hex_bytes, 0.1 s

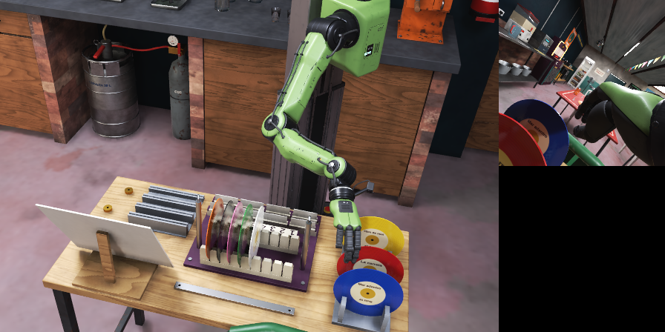R 285 967 918, -1 86 -51, -2 -51 -86, 12, tips 15 33 124, 24 60 125, 7 61 125, -10 40 66. Base. Camera 1956, 2 60 80, 100 -4 0

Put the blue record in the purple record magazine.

89C84D7E58FA7D889BDD9800800800800800800800800800800800800800800800
